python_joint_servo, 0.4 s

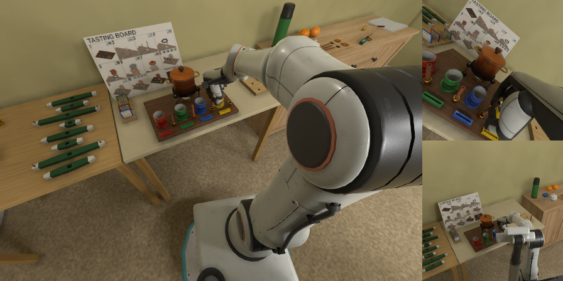R joints 3 -3 120 20 31 -49, 598 37 96, 5 1 -100, 96 28 5, 0, tips 25 51 154, 26 79 157, 9 64 89, -15 60 80, -31 60 72. Torso joints 358. Base. Camera 12 144 614, 57 -10 -82, -17 -99 0
arm.servo_j([0.057, -0.053, 2.102, 0.350, 0.541, -0.851])
arm.gripper.move(0.000)
arm.move_thumb(0.025, 0.051, 0.154)
arm.move_index(0.026, 0.079, 0.157)
arm.move_middle(0.009, 0.064, 0.089)
arm.move_ring(-0.015, 0.060, 0.080)
arm.move_little(-0.031, 0.060, 0.072)
torso.move(0.358)
base.move(0.000, 0.000, 0.000)

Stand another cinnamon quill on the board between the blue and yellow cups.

arm.servo_j([0.059, -0.049, 2.111, 0.373, 0.530, -0.867])
arm.move_thumb(0.025, 0.057, 0.152)
arm.move_index(0.027, 0.074, 0.154)
arm.move_middle(0.009, 0.063, 0.090)
arm.move_ring(-0.014, 0.060, 0.080)
arm.move_little(-0.031, 0.060, 0.073)
